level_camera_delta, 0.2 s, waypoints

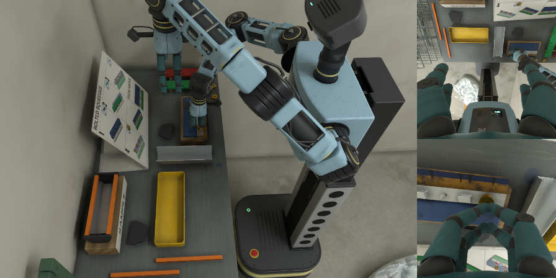R -43 1042 873, -10 99 -1, 17 1 -99, 0, tips 19 -2 130, 19 8 130, -19 6 131, -19 -4 131. L -91 581 662, 0 100 0, -5 0 100, 112, tips 19 66 131, 19 -66 131, -19 -66 131, -19 66 131. Base. Camera 1125, 1 80 61, 100 -1 0

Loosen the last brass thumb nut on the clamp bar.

R500508506500541500500t500514493i500477487m500476486r500524485 L500500500 B500500500
